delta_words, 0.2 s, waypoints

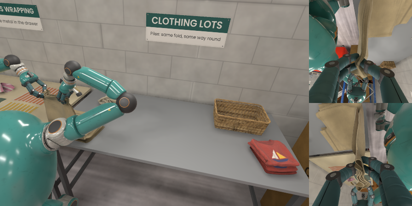R -469 517 847, -44 87 22, -36 6 -93, 0, tips 0 -8 147, 12 8 147, -12 8 148. L -608 517 902, 66 71 -25, 35 0 94, 0, tips 0 4 144, 12 -11 147, -12 -11 146. Base. Camera 828, 2 52 85, 100 -4 0

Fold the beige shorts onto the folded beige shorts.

R right 0 tipaway 0t500529482i500478488m500477488 L right 0 tipaway 1 tipright 1t500476485i500522489m500520491 B500500500
